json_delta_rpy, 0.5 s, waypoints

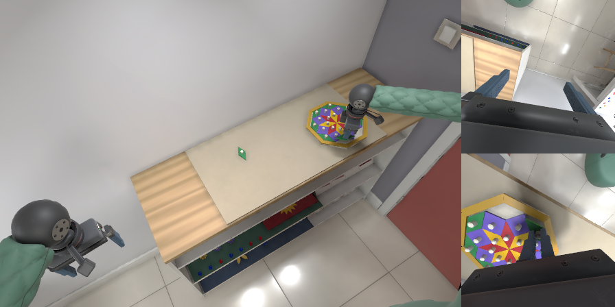R 643 -545 65, 0 0 -100, -58 81 0, 11. L 626 395 324, 0 0 -100, 0 100 0, 110. Base. Camera 264 186 990, 51 -26 -82, -55 -83 -8

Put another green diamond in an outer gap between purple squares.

{"right": {"position": {"x": -1.4, "y": -4.6, "z": -3.0}, "rotation": {"roll": -0.4, "pitch": 0.1, "yaw": 1.0}, "grip": 0.00}, "left": {"position": {"x": 1.0, "y": 0.3, "z": -0.6}}}
